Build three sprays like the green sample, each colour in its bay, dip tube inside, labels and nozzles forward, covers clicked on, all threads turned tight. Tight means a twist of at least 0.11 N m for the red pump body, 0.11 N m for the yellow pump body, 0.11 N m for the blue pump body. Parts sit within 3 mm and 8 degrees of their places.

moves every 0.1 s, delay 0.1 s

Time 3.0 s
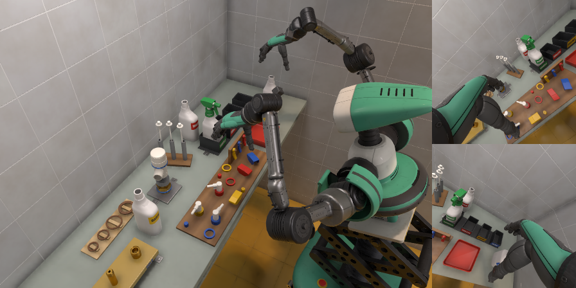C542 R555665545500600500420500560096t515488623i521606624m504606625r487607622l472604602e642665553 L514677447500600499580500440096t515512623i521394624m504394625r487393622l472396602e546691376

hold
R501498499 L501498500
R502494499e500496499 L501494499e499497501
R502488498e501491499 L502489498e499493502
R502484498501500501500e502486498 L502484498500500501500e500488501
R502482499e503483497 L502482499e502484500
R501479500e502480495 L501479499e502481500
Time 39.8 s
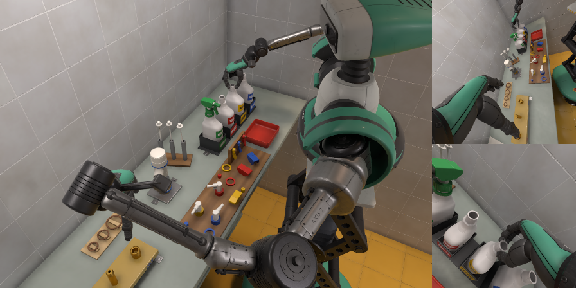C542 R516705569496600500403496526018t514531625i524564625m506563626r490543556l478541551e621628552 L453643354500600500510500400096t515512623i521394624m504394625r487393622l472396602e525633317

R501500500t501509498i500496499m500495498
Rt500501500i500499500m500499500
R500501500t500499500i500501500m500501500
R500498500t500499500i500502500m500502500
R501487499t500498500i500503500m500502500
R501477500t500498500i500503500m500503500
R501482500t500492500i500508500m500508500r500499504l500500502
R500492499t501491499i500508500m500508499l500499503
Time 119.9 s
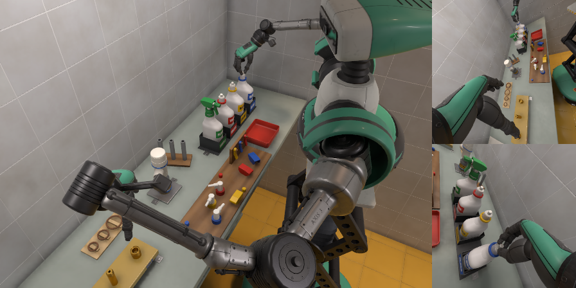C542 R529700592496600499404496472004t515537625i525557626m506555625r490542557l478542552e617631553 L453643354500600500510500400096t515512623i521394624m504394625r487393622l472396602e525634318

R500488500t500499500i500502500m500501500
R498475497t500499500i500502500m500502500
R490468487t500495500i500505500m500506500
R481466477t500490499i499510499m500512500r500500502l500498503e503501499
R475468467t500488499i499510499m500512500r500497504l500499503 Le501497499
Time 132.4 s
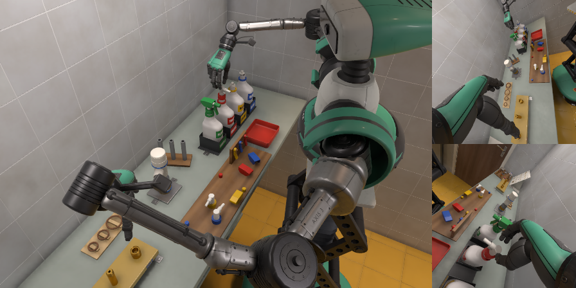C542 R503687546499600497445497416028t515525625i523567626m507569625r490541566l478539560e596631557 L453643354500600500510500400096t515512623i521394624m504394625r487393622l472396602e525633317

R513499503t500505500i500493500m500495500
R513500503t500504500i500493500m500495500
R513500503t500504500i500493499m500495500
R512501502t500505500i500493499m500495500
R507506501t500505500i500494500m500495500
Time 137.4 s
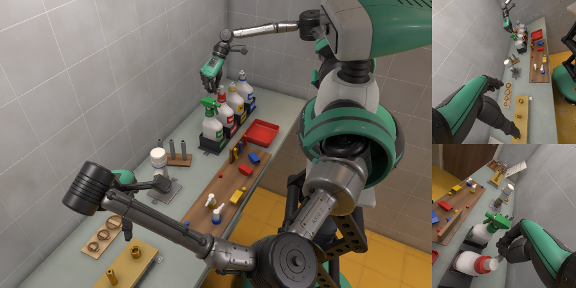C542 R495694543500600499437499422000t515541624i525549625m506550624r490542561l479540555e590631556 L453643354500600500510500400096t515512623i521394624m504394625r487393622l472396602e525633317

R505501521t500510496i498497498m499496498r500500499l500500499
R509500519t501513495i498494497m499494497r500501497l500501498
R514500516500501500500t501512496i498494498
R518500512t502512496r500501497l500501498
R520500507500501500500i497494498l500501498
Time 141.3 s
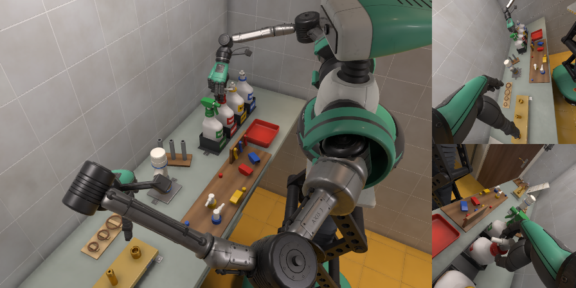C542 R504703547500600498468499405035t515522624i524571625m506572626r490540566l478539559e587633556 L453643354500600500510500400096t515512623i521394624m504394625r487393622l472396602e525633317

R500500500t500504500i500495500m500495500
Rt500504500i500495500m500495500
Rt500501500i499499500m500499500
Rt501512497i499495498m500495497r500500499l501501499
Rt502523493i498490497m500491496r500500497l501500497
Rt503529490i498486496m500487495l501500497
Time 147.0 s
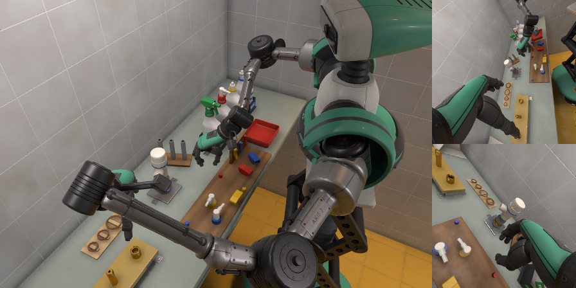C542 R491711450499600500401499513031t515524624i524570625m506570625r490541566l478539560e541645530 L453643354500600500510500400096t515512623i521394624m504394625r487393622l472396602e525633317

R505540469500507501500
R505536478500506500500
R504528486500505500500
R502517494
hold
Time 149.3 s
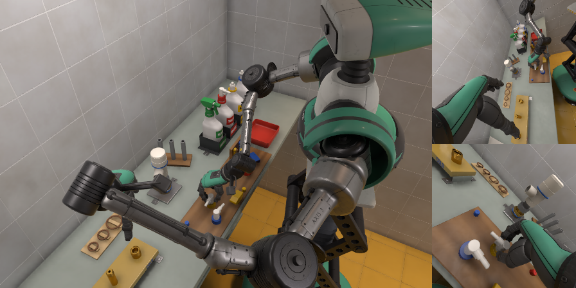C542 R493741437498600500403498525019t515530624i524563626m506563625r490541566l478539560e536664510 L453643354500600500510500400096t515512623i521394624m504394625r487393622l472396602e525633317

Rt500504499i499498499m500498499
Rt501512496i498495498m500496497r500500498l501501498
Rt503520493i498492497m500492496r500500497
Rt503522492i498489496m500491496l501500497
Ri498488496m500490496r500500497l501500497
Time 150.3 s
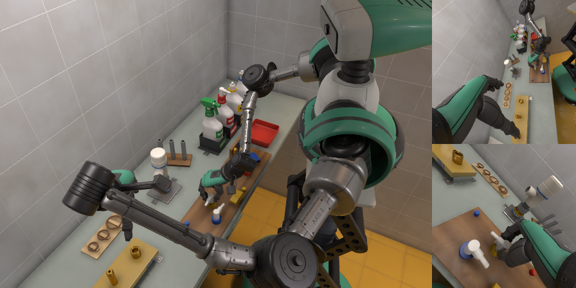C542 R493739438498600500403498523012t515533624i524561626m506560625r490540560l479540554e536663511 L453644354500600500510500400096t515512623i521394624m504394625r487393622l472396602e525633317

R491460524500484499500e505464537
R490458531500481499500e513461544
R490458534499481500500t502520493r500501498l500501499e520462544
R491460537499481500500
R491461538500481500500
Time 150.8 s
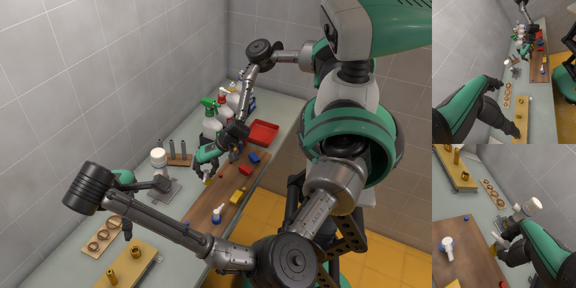C542 R488719450498600499400498495012t515533624i524561626m506560625r490541557l478541552e541645530 L453644354500600500510500400096t515512623i521394624m504394625r487393622l472396602e525633317

R492463539500480499500
R494465541500480499500r500501499l500501499
R495467542499481500500
R497468543499481500500e535478520
R498469545500481500500e533482516
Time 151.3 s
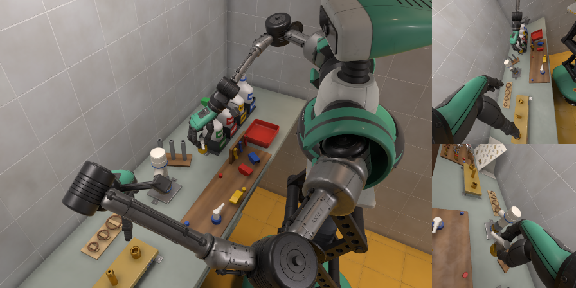C542 R485700471499600498408498461012t515533624i524561626m506560625r490543556l478542551e559630547 L453643354500600501510501400096t515512623i521394624m504394625r487393622l472396602e525633317

R499471546500481500500 Le498501501
R501474546500480500500
R503477547500480499500
R505476548499480500500
R508479549499480500500
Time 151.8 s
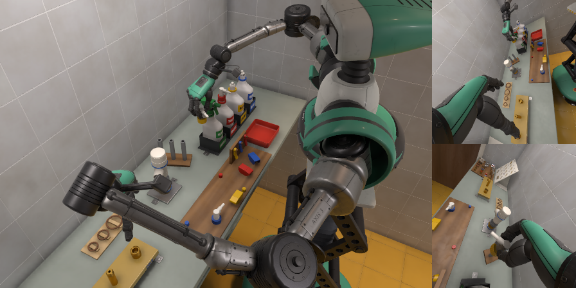C542 R485685496499600498427498432012t515533624i524561626m506560625r490543556l478542551e575626554 L453644354500600500510500400096t515512623i521394624m504394625r487393622l472396602e525633317

R510483550500480500500e510500503
R511486551500479499500e505498502
R514489551500480499500e502499500
R516492551500481500500e502501500
R518496550500487500500e506501501
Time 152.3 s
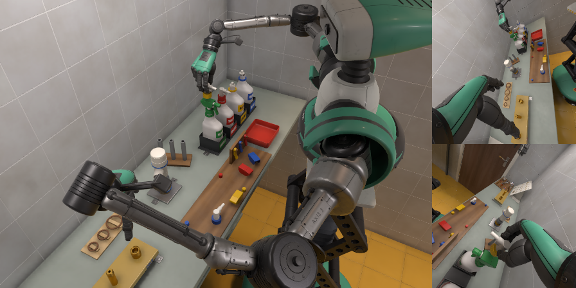C542 R490676523499600495456496410012t515533624i524561626m506560625r490543556l478542551e581626555 L453644354500600500510500400096t515512623i521394624m504394625r487393622l472396602e525633317

R521500550e510501502
R524505549
R526508548
R527512546
R527516543
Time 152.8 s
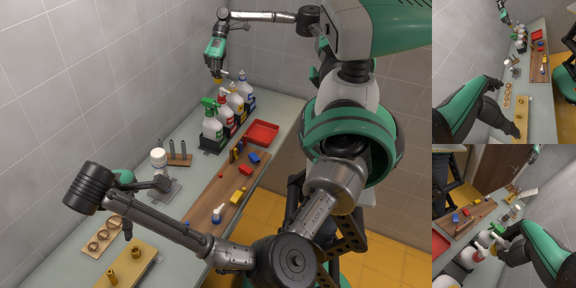C542 R502676549499600495466495406012t515533624i524561626m506560625r490543556l478542551e587627556 L453643354500600500510500400096t515512623i521394624m504394625r487393622l472396602e525633317

R527521538501499499500
R526524534
R520524525
R514522515
R506513506
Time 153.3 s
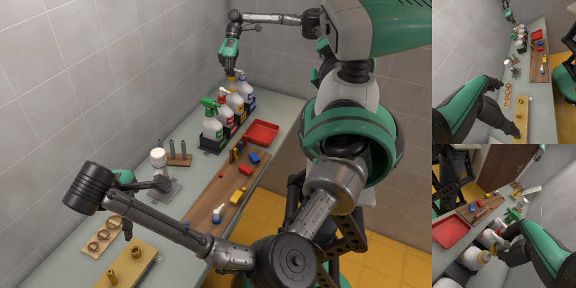C542 R515687568500600495467495406012t515533624i524561626m506560625r490543556l478542551e592630557 L453643354500600500510500400096t515512623i521394624m504394625r487393622l472396602e525633317

R502504502
hold
hold
R498499499501500500500
R497501498
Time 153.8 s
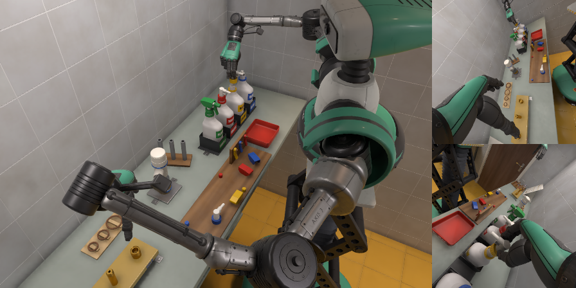C542 R517690570500600496467496406012t515533624i524561626m506560625r490543556l478542551e593631557 L453643354500600500510500400096t515512623i521394624m504394625r487393622l472396602e525633317

R497505498
R499510499
R500512500
R500511500
R500509500
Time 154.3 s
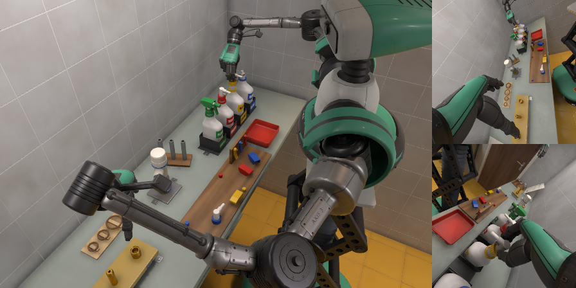C542 R516694569500600496467497406012t515533624i524561626m506560625r490543556l478542551e592632557 L453643354500600500510500400096t515512623i521394624m504394625r487393622l472396602e525633317

R500506501
hold
R501502500
hold
hold
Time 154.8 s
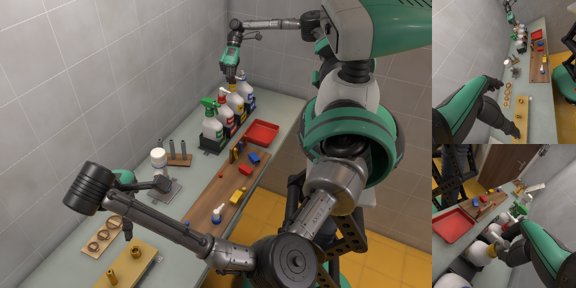C542 R516696569500600496467496406012t515533624i524560626m505559625r490543556l478542551e591632556 L453643354500600500510500400096t515512623i521394624m504394625r487393622l472396602e525633317

Rt501520493m500492497
hold
hold
hold
hold
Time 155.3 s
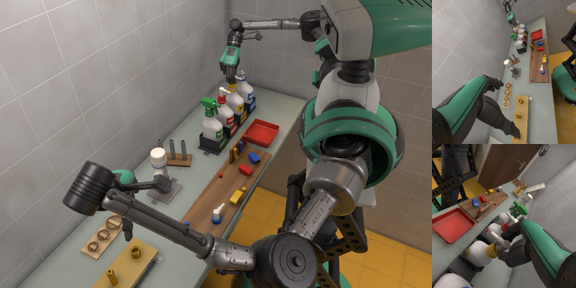C542 R516696569500600496467496406012t514533624i524560626m505559625r490543556l478542551e591632556 L453643354500600500510500400096t515512623i521394624m504394625r487393622l472396602e525633317

R501502500500508500500
R501502500500516500500t502518494m500493497
R501502500500519500500t502517494i498489496
R501502500500518500500t502512496i499493497m500495498
R501502500500512500500t501504499i500498499m500498499
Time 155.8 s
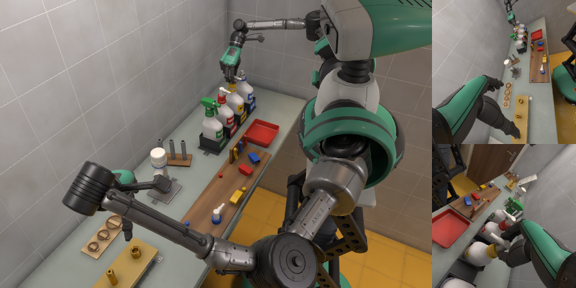C542 R516696569499600497451497413012t513533624i524560625m505560625r490543556l478542551e597632557 L453643354500600500510500400096t515512623i521394624m504394625r487393622l472396602e525633317

Rt501500500i500501500m500501500
Rt501499500i500502500m500501500
Rt501499500i499503500m500502500
Rt501498500i500503500m500503500
Rt501495500i500506500m500506500r500499502l500499501
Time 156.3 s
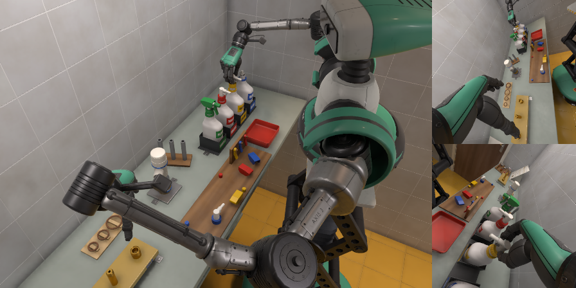C542 R516697569499600497442497419016t513530624i524562625m505561625r490543556l478542551e600631556 L453643354500600500510500400096t515512623i521394624m504394625r487393622l472396602e525633317

Rt501493500i500507500m500507500r500497503l501497503
Rt501495500m501506500r500498506l501497504
Rt501498500r500499504l501499505
Rr500500503l500500504
Rr500500502l500500502
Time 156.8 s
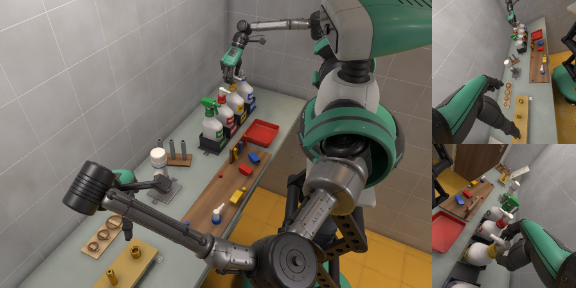C542 R516697569499600497442497419031t514524624i524570625m506570625r490540561l479539555e600631556 L453643354500600500510500400096t515512623i521394624m504394625r487393622l472396602e525633317

R500498501r500500502l500500502
R500489500r500500502
R499481499r500500502l500500502
R499476499r500500502
R500477499t500502500i500498500m500498500r500500502l501500501
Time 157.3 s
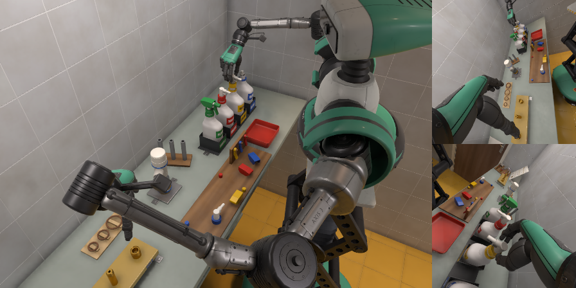C542 R516693569499600497442497419031t515524624i524570625m506570625r490540564l478539558e601631556 L453643354500600500510500400096t515512623i521394624m504394625r487393622l472396602e525633317

R505486500t500505500i500496500m500496500
R510495501m500496500
R513500502t500504500i500496500m500496500
R514501503t500504500i500496500m500496500
R514500503t500504500i500496500m500496500
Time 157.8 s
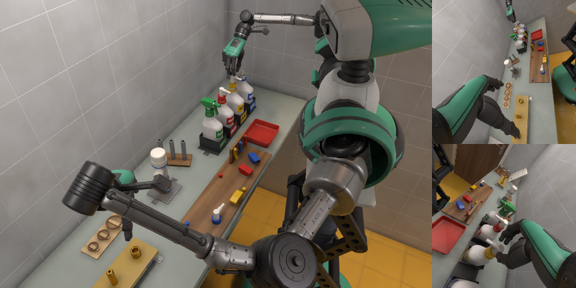C542 R519686569499600497442497419023t515528624i524566625m506566625r490540566l479539559e605630556 L453644354500600500510500400096t515512623i521394624m504394625r487393622l472396602e525633317

R512501502i500496500m500496500
R507505501t500504500i500496500m500496500
R503510501t500504500i500496500m500496500
R500513500t500504500i500496500m500495500
R500513498t500504500i500495500m500495500
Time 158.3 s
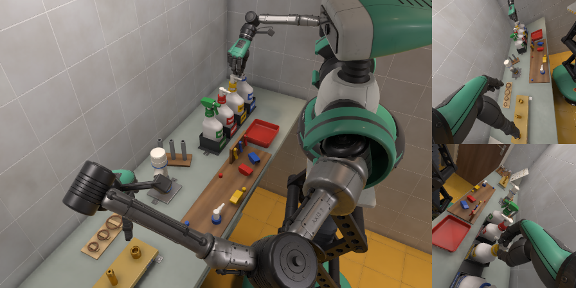C542 R524689570499600497442497419010t515534624i524559625m506559625r490540566l479539559e609630555 L453643354500600500510500400096t515512623i521394624m504394625r487393622l472396602e525633317

R499508491t500504500i500495500m500496500
R499505484t500504500i500495500m500498501
R495505481t500504500i500495500m500500502
R490506482t500504500
R485505485501501498500t500505498i499498499
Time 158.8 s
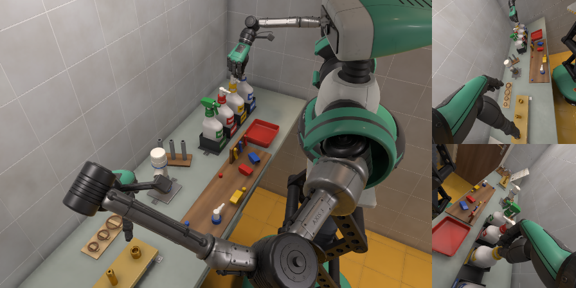C542 R523691565498600497442496419000t515539625i524552626m506547622r490540566l479539559e610630555 L453643354500600500510500400096t515512623i521394624m504394625r487393622l472396602e525633317

R481503489t500506498i499497499m500502501r500501498l500500498
R479500495t500505498m500499500r500500497
R479500501l500500497
R481500507r500500497
R483500512500501500500l500501498e480499502
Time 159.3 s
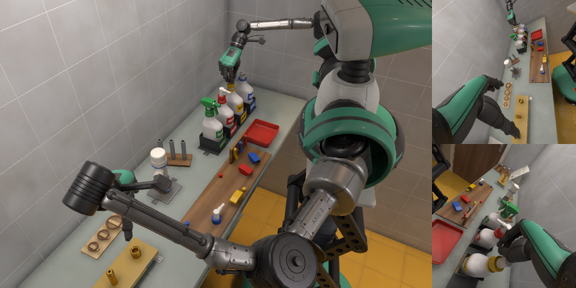C542 R514693561500600497441498419000t515541624i524550625m506550625r490540563l479539557e602631556 L453643354500600500510500400096t515512623i521394624m504394625r487393622l472396602e525633317

R487500516e482498501
R491499519t500506498i499497499m500498499e484498500
R497501521501501500500t501511496i499495498m500496498r499501498l500500499
R502500521t501512496i498494498l500501498
R509500519t501513495i498493497m500495497r500500497
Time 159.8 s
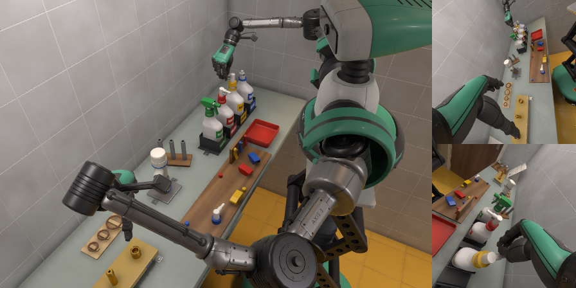C542 R507693569500600498440498420000t515542624i524550625m506550625r490541561l479540555e593631557 L453644354500600500510500400096t515512623i521394624m504394625r487393622l472396602e525633317

R514500517t501513495m499495497r500501497l500501498
R518500513l500501498
R518501508500501500500r500501498
R512500503r500501498l500500499
R505500501t501510497i498495498m500496499l500500498
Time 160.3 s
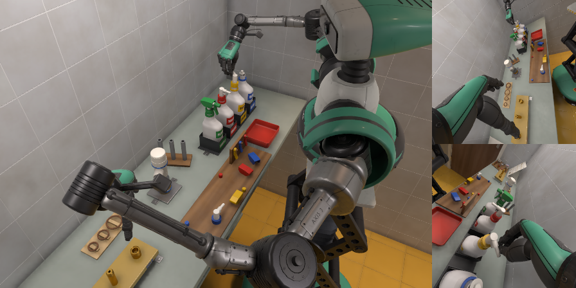C542 R514693577500600498439498421000t515544623i524550625m506549624r490542557l478542552e596631557 L453643354500600500510500400096t515512623i521394624m504394625r487393622l472396602e525633317

Rt501511496i498494498m500496498r500501499l500500499
Rt501512495i498493497m500495497
R501500499t501513495m500495497
R508500498
R516500495l501500500
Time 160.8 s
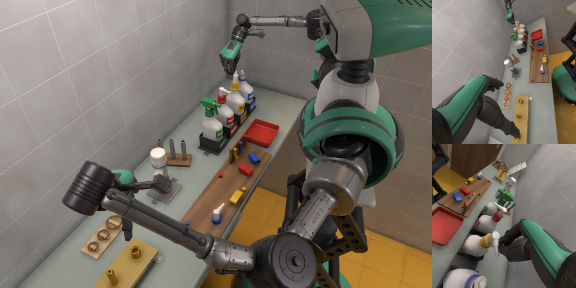C542 R516693577500600498439498421000t515544624i523550625m506549624r490543556l478542551e597631557 L453644354500600500510500400096t515512623i521394624m504394625r487393622l472396602e525633317

R520500491500501500500t501509497i499495498m500497499r499501499
R519500485t500502499i500498499m500499500r499501500
R513499482i500499500m499500500r500499502l501499501
R506500480t500502499r500498503l501499503
R500501478500500499500m500502501r500498503l501499503
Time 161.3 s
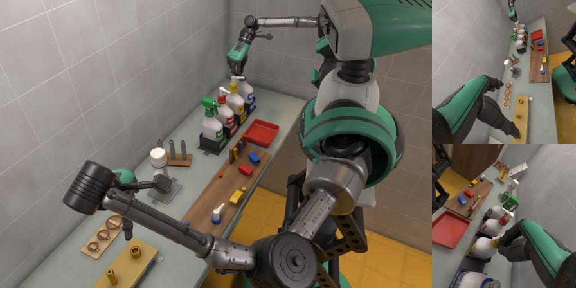C542 R523693573500600498438498422000t515542624i524551625m506549624r490544555l478542551e608630556 L453643354500600500510500400096t515512623i521394624m504394625r487393622l472396602e525633317

R494501476500500499500i500498499r500499503l500499502
R488501479l500499501
R484501483
R482500489500501500500l501500501
R480500495
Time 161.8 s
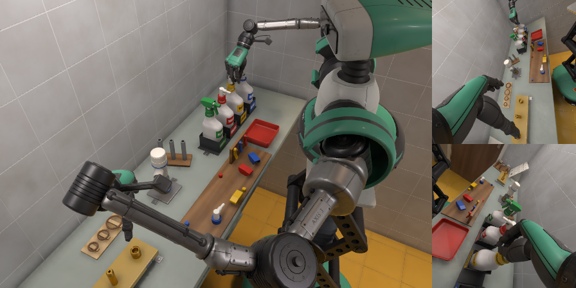C542 R521693562500600499438499422000t516542624i524551625m506549625r490541560l478540554e609630555 L453644354500600500510500400096t515512623i521394624m504394625r487393622l472396602e525633317

R479500501
R480500506i499498499
R482500511500501500500
R485500515
R491500519501501500500
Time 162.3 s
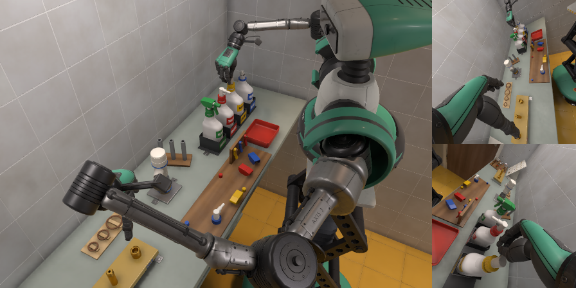C542 R510694563501600498437499423000t516542624i524551625m506550625r490541560l479540555e599631557 L453643354500600500510500400096t515512623i521394624m504394625r487393622l472396602e525633317

R496501521t500507498i499496499m500498499
R502501521t500508497m500497498r500501498l500501498
R507500520t500508497i498494498m500496498
R513500518500501500500t501509497m500496498r500501497l500501498
R517500514t501510496i498493497m500495497l500501498
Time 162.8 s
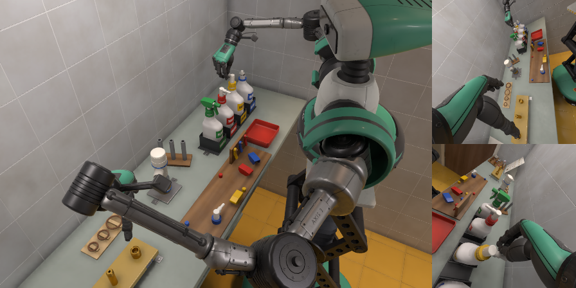C542 R509694573501600499436499423000t516544623i524551626m506550625r490542559l478541553e594632557 L453644354500600500510500400096t515512623i521394624m504394625r487393622l472396602e525633317

R520500509501501500500t501512496i498492497r500501498
R520500503t501511496i498493497m500495498
R521500497t500509497i498494498m500496499
R520500492t500507497i498495498m499497498
R517501486t500508497m499497498
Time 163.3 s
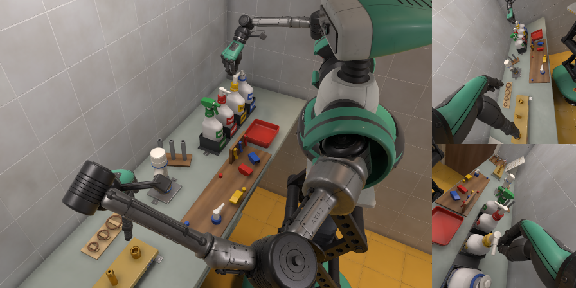C542 R518694577500600500435500424000t516544624i525550625m507549625r490543556l478542551e602631556 L453643354500600500510500400096t515512623i521394624m504394625r487393622l472396602e525633317

R513499484500501500500t500509497i498495498m499496498
R507489490t501513495i497493497m500494497
R501480498t501512495i498494497m500496498
R495484500500497500500t500503498i499501500m500503500r500499502l501499501
R493494498500494500500t500486501i502515502m500517502r500496504l501497503
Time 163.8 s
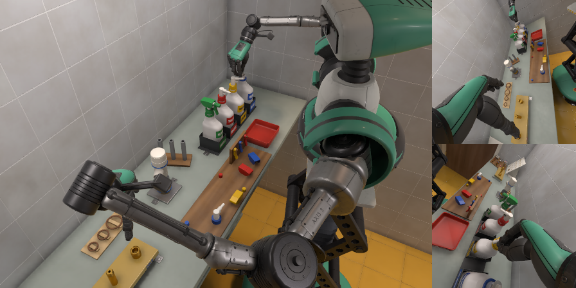C542 R524690572500600500434500425000t516544624i524551625m506549624r490543556l478542551e610630555 L453643354500600500510500400096t515512623i521394624m504394625r487393622l472396602e525633317

R492499497499492500500t499474501i501522500m500522501r500498508l500498505
R492500497499492500500t499474501i500520499m500523500r500499507l500499504
R493500498500492500500i498513499
R493500497500492499500t500494500m500506500r500500502l500500502
R493500496500493500500r500500501
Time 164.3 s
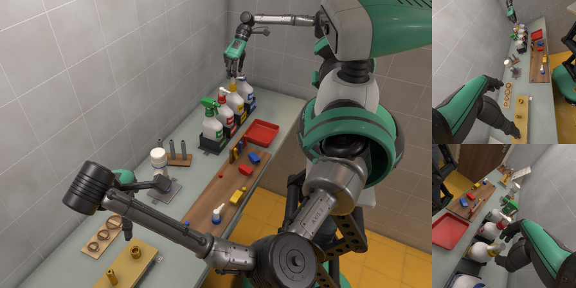C542 R520689571500600499444500417040t515519624i524574625m506575625r490540565l478540556e604630556 L453643354500600500510500400096t515512623i521394624m504394625r487393622l472396602e525633317

R493500497500493500500i500501500l500500502
R493500497500492500500
R493500497500493500500e488497501
R496500498501496500500l501500501
hold
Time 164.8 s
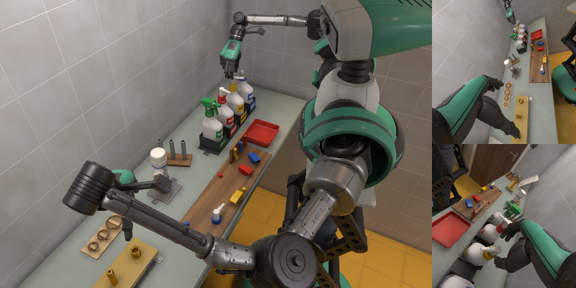C542 R517689569500600499455499410044t515517624i523576626m506576625r490540566l478540559e597631557 L453643354500600500510500400096t515512623i521394624m504394625r487393622l472396602e525633317

hold
R500499500
R500501500499499500500
R501510501499498500500
R502520502498497501500
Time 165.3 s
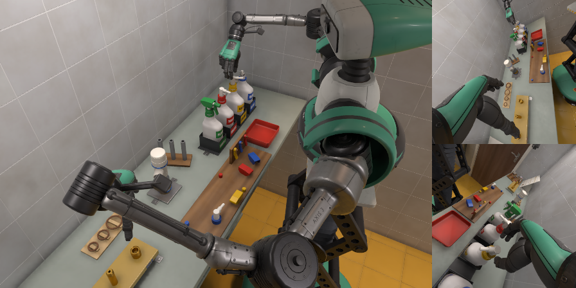C542 R516689569500600500458500409044t515517624i523576626m506576625r490540566l479540559e596630557 L453643354500600500510500400096t515512623i521394624m504394625r487393622l472396602e525633317

R501526502
R501529501t500503500i500497500m500497500
R500524500t500505500i500494500m500495500
R501517500t500505500m500495500
R500508500t500505500i500494500m500495500
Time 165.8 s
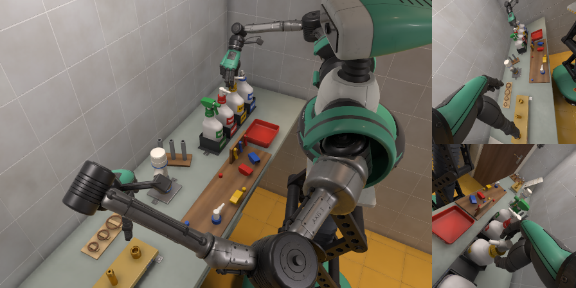C542 R516701569500600498460498408041t515519625i523575626m506575625r490540566l479540559e593633556 L453643354500600500510500400096t515512623i521394624m504394625r487393622l472396602e525633317

Rt500504500i500494500m500495500
Rt500505500i500494500m500495500
Rt500499500i500499500m500495500
Rt500502499i500497499m500499499
Rt501513497i499493498m500496498r500500499l500500499
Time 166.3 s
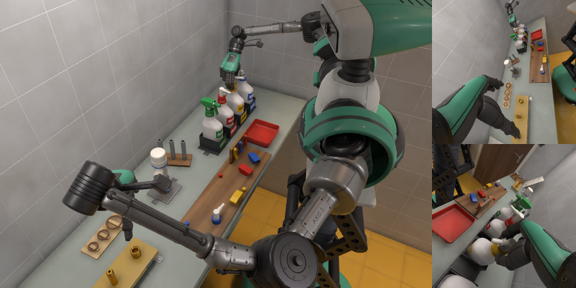C542 R516704569500600498460498408030t515522625i524568626m506566626r490540566l479540559e593633556 L453643354500600500510500400096t515512623i521394624m504394625r487393622l472396602e525633317

Rt502525493i499488496m500492496r500500497l500500497
Rt503531490i498485495m500487495
Ri498484495r500500497l501500497
Rr500500497
R500500500500501500500l500501498
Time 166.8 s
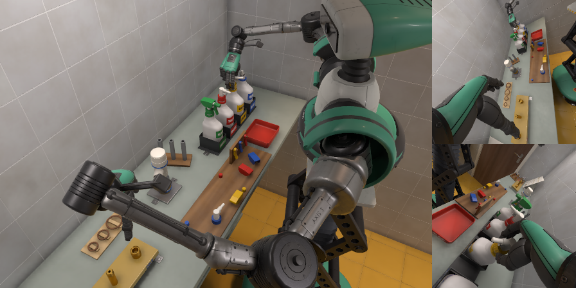C542 R516704569500600498460498408026t515525624i525566625m506566625r490540562l479540556e593633556 L453643354500600500510500400096t515512623i521394624m504394625r487393622l472396602e525633317

R500500500500508500500r500500497l500500498
R500499500500516500500
R501499500500521500500r500501497l500501498
R501499499500522500500
R501500499500521500500
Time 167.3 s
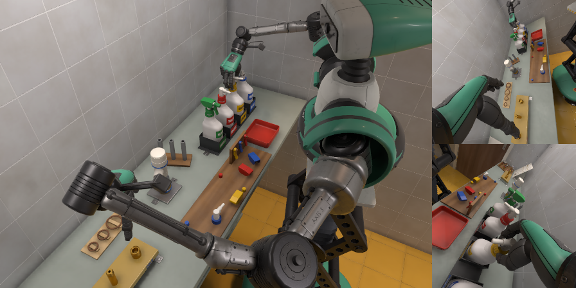C542 R516704569500600498440498420026t514525624i525566625m506566625r491541558l479541553e598632556 L453643354500600500510500400096t515512623i521394624m504394625r487393622l472396602e525633317

R500500499500521500500t506529491r499501498l500501498
R500500500500521500500
R500499500500521500500e519499497
R500499500500521500500t509529490r500502499
R500499500500521501500
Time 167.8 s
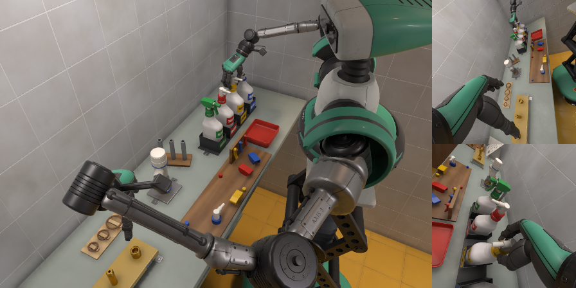C542 R516704569500600499414499448026t511525624i525565625m507567625r490542556l478542551e609631555 L453644354500600500510500400096t515512623i521394624m504394625r487393622l472396602e525633317

R500499500500521501500t511530490e517499496 Le500499501
R500499500500520500500
R500499499500513500500
Rt515530490m498485494
R500499500500502500500
